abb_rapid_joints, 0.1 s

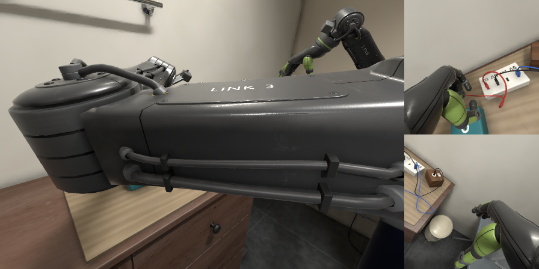R joints 70 67 -32 124 -104 103 -135, 413 -304 314, 0 0 -100, 100 0 0, 96, tips 15 -12 123, 21 106 124, 4 106 125, -13 107 122, -28 104 102. L joints 80 37 -77 84 57 -65 58, 633 163 154, 2 -19 -98, -100 -10 0, 10, tips 17 -29 107, 18 -65 108, 6 -43 74, -10 -40 66, -21 -39 59. Torso joints 402. Base. Camera 125 431 378, 67 -64 -38, -67 -74 5
T_ROB_R: MoveAbsJ [70.0,66.8,-31.8,124.1,-104.4,103.5,-134.9], vmax, fine, tool0;
T_ROB_R: g_MoveTo 96.0;
T_ROB_R: Set_thumb [15.0,-12.0,123.1];
T_ROB_R: Set_index [21.1,105.6,124.2];
T_ROB_R: Set_middle [4.0,106.3,125.3];
T_ROB_R: Set_ring [-12.5,106.7,121.6];
T_ROB_R: Set_little [-28.1,104.3,102.2];
T_ROB_L: MoveAbsJ [79.6,37.4,-76.7,83.7,56.9,-65.2,58.5], vmax, fine, tool0;
T_ROB_L: g_MoveTo 10.4;
T_ROB_L: Set_thumb [17.3,-28.8,106.7];
T_ROB_L: Set_index [17.6,-65.0,108.2];
T_ROB_L: Set_middle [6.2,-43.3,74.3];
T_ROB_L: Set_ring [-9.9,-40.0,65.6];
T_ROB_L: Set_little [-20.9,-38.8,59.2];
Set_torso [401.7];
Set_base [0.0,0.0,0.0];

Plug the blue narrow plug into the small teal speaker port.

T_ROB_L: MoveAbsJ [82.9,34.5,-80.2,86.4,52.2,-75.4,61.3], vmax, fine, tool0;
T_ROB_L: g_MoveTo 10.5;
T_ROB_L: Set_thumb [17.3,-28.6,106.8];
T_ROB_L: Set_index [17.6,-64.9,108.3];
T_ROB_L: Set_middle [6.2,-43.4,74.5];
T_ROB_L: Set_ring [-10.0,-40.0,66.1];
T_ROB_L: Set_little [-20.6,-38.8,59.1];
Set_base [-0.1,0.1,0.0];
